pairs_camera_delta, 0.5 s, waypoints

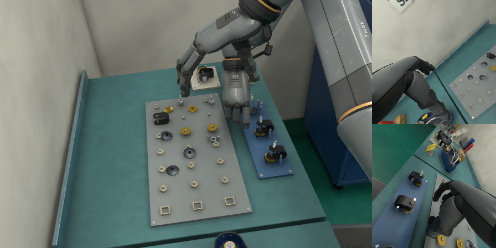R 149 -14 1028, 9 72 68, -10 69 -72, 23, tips 17 19 107, 26 73 109, 6 44 76, -13 40 67. L 59 -82 664, 8 74 66, 100 -5 -7, 96, tips 17 13 122, 29 -106 123, 6 -107 125, -18 -107 121. Camera 753, -8 -74 -66

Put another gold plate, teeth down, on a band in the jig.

R: position x=-184 y=+15 z=+52 rotation rx=-2.1 ry=+4.9 rz=+5.0 thumb thumb_x=+0 thumb_y=-1 thumb_z=+0 index index_x=+0 index_y=+0 index_z=+0 middle middle_x=+0 middle_y=+0 middle_z=+0 ring ring_x=+0 ring_y=+0 ring_z=-1 | L: position x=+0 y=+0 z=+0
